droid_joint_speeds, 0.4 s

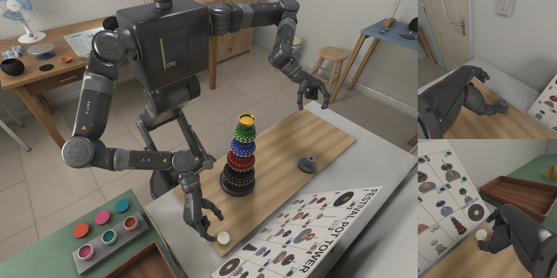R joints 38 41 -62 102 -4 -71 140, 557 -213 852, 62 35 -70, 49 -87 0, 34, tips 15 13 124, 15 80 125, 6 43 74, -10 41 66, -22 39 60. L joints 84 78 -99 132 20 -66 143, 474 308 1010, 59 -39 -71, -59 -81 -4, 70, tips 15 -4 125, 24 -89 126, 6 -89 126, -10 -40 66, -21 -39 59. Torso joints 325. Base. Camera 749 -382 1515, -55 41 -73, 61 79 -1

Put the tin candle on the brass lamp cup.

[0.00, 0.00, 0.00, 0.00, 0.00, 0.00, 0.00, 0.65, 0.000, 0.000, 0.000, 0.000, 0.000, 0.000, 0.000, 0.000, 0.000, 0.000, 0.000, 0.000, 0.000, 0.000, 0.000, -0.05, -0.07, -0.06, -0.05, -0.10, -0.31, 0.44, 0.27, 0.000, 0.000, 0.000, 0.000, 0.000, 0.000, 0.000, 0.000, 0.000, 0.000, 0.000, 0.000, 0.000, 0.000, 0.000, -0.001, 0.000, 0.000, 0.000]
